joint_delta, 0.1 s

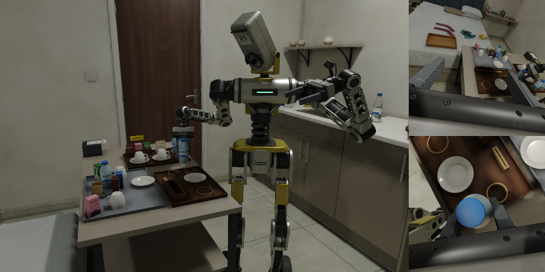R joints -51 -6 71 141 -107 88 -53, 114 -399 127, 51 9 -86, 19 -98 1, 47. L joints 48 37 -15 117 -81 73 -13, 426 84 445, 24 -93 -29, -96 -27 7, 110. Torso joints 475. Base. Camera 1488 -104 587, -96 -13 -26, -13 99 -1

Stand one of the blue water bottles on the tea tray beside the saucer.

R475456434514465461457497 L499500500500500500500500 T501 B500500500
